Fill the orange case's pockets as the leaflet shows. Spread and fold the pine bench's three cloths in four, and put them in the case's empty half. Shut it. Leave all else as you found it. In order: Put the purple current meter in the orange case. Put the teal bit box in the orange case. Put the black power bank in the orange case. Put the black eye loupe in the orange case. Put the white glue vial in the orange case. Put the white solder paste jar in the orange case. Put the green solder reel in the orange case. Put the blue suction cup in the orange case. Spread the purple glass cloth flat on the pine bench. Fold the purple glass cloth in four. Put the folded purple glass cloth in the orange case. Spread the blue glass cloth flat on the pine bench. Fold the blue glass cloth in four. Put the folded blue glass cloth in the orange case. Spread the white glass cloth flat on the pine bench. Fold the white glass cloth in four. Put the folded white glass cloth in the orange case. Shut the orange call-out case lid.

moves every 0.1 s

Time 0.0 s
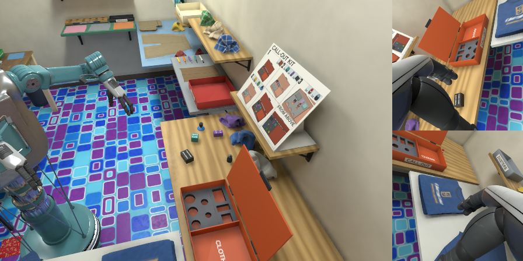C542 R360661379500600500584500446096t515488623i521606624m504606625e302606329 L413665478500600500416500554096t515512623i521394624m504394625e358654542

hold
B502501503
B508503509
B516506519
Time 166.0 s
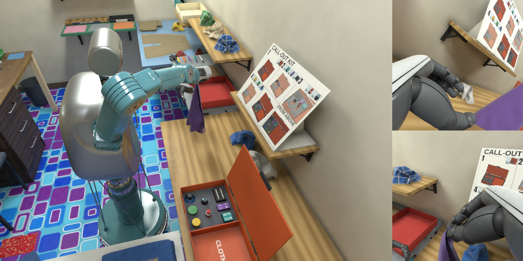C542 R503635493486574566593486535000t516546624i521554626m504546624e452589391 L490697545512515402401500488040t515480624i521426626m504426626e388696595

hold
hold
hold
hold
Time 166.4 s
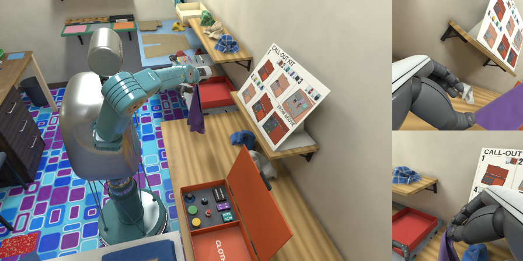C542 R503635493486574566593486535000t516546624i521554626m504546624e452589391 L490697545512515402401500488040t515480624i521426626m504426626e388696595

hold
hold
hold
hold
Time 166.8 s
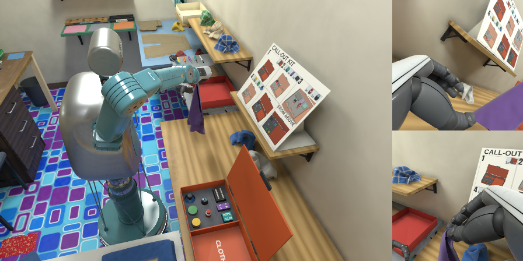C542 R503635493486574566593486535000t516546624i521554626m504546624e452589391 L490697545512515402401500488040t515480624i521426626m504426626e388696595

hold
hold
hold
hold
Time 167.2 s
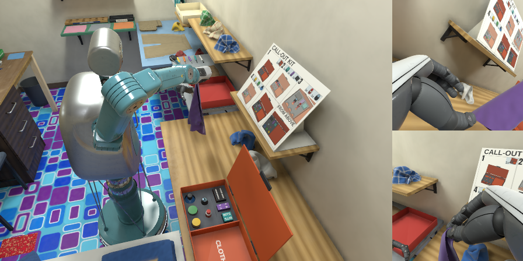C542 R503635493486574566593486535000t516546624i521554626m504546624e452589391 L490697545512515402401500488040t515480624i521426626m504426626e388696595

hold
hold
hold
hold
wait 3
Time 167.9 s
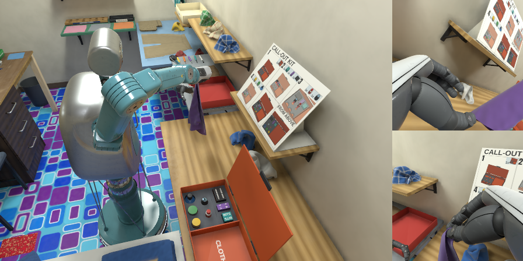C542 R503635493486574566593486535000t516546624i521554626m504546624e452589391 L490697545512515402401500488040t515480624i521426626m504426626e388696595

hold
hold
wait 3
R500500500500499500500
R499500500500497500500 L501500499
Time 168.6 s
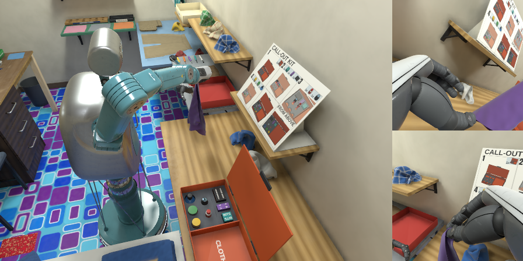C542 R503635493485574566592486536000t516546624i521554626m504546624e452589391 L490697545512515402401500488040t515480624i521426626m504426626e388696595

R498500500499495500500e515513490 L501501498500501500500
R498500499498493499500 L502501498499502500500
R498500499497490499500e526525485 L502501497499503500500
R497500499497488499500e530530486 L503501496500504500500
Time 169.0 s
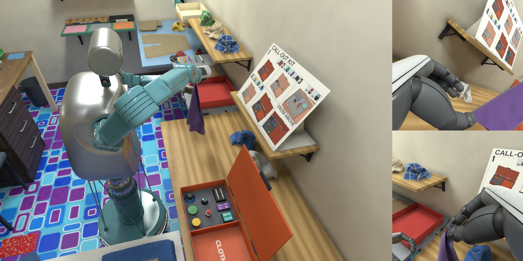C542 R501635493479576561587486547000t516546624i521554626m504546624e459596386 L490698544509514401400500491040t515480624i521426626m504426626e390697594

R497500499496486499500 L504501495500504500500
R496499499496485498500 L504501495500504500500
R495499499496484498500 L503501495500504500500
R495499499496484499500t503527487 L503501495500504500500
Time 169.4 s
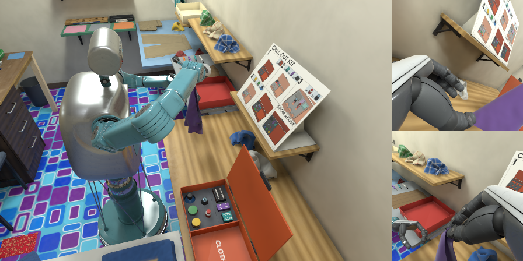C542 R499635492469580551575488565000t516546624i521554626m504546624e469607383 L492698541503514401400500497040t515480624i521426626m504426626e394698593

R495500499496484499500 L503502494499505500500
R495500499496484499500 L504501495499505500500
R495500500496484499500 L504502495500504500500
R495500500496485499500 L504501495500504500500
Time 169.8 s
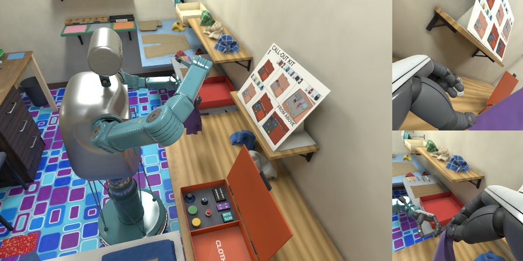C542 R497635491460583538558491581000t516547624i522554627m504546624e476613386 L493699539497514401400500503040t515480624i521426626m504426626e398699592

R494500500496485499500 L504501495500504500500
R494500500496484499500 L503501494499504500500
R495500500496484498500 L503502494499504500500
R495500500496484498500 L503502495500504500500
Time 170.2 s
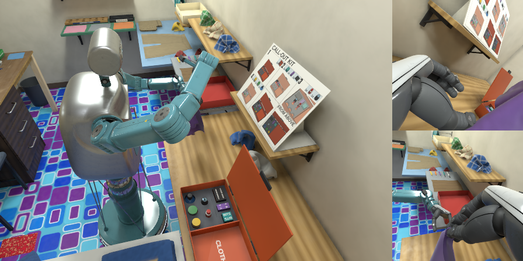C542 R495635490455586523538495592000t516547624i522554627m504546624e480615392 L494699537490512401400500510040t515480624i521426626m504426626e402701590

R495500500495485499500e510507519 L504501495500504500500
R495500501496485499500e511509520 L504501495500504500500
R495500500498484498500e510509518 L504501495500505500500
R495500500499484497500e508508516 L503501494500505500500
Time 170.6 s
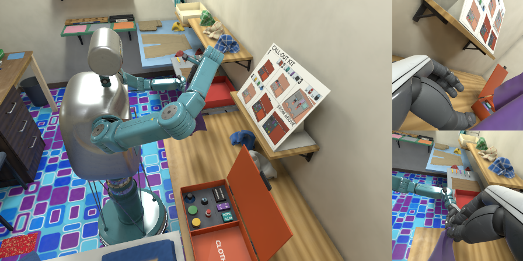C542 R492635490454588509516498599000t516547624i522554627m504546624e484619399 L495700535484513402401500516040t515480624i521426626m504426626e407701589

R495501499500484497500 L503502494499504500500
R495501500501484497500 L504502495499504500500
R495500500501484497500 L504501495500504500500
R495500500501484497500e506508517 L504501494500504500500
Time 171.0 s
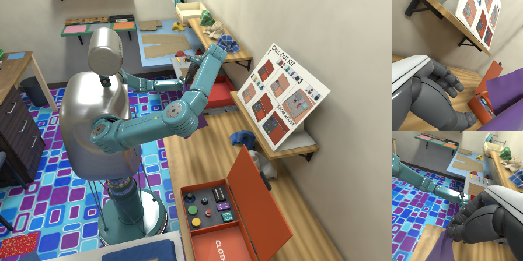C542 R490636489457590500494497600000t516547624i522554627m504545624e487621405 L497700532478512403402500522040t515480624i521426626m504426626e412702587

R495500500501485496500e505508515 L503501494500504500500
R496500500501485497500 L503502495500504500500
R495500500501484497500 L504501495500504500500
R495500500501484497500 L504502494499505500500
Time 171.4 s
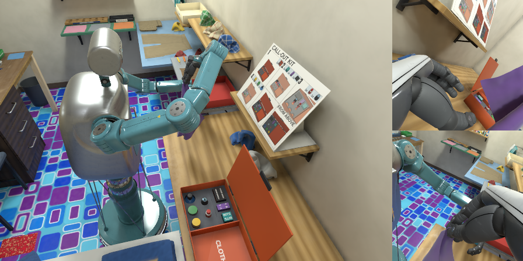C542 R489636489462592492471496596000t516547624i522554627m504545624e489624412 L498701530472511405404500528040t515480624i521426626m504426626e416702585

R495500500501484496500 L504501494499504500500
R495500500501484496500 L503501494500504500500
R495501500501484497500 L503501495500504500500
R495500499501484497500 L504501495500505500500
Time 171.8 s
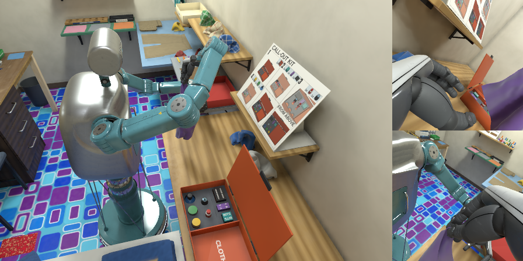C542 R487636488469594486450496587000t516547624i522554627m504545624e489624418 L499701528466510406406500534040t515480624i521426626m504426626e421702582

R495500499501484497500 L504502494500505500500
R495500500501484497500e496496513 L504501494500504500500
R495500500501485497500 L503501494500504500500
R495500500501486497500 L503501495500503500500
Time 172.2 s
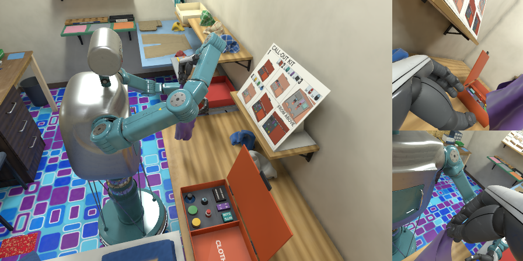C542 R485636488477596482432498573000t516547624i522554627m504545623e488623424 L500702525460510409408500540040t515480624i521426626m504426626e425701580

R496500500501488497500 L503502496499503500500
R497500500501490498500e497496508 L502501497499503500500
R497500499500492498500 L502500497
R498500499500493498500 L501501497500502500500
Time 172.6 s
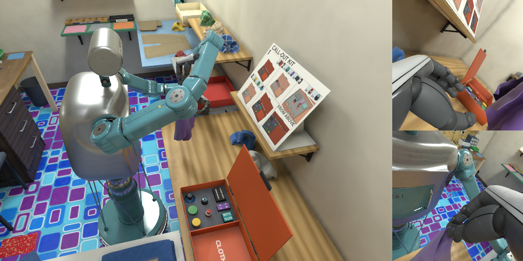C542 R484636488483596480423500563000t516547624i522554627m504545623e487622428 L501702524457509410410500543040t515480624i521426626m504426626e428701578

R499500500500495499500 L501500498
R499500500500497500500
hold
hold
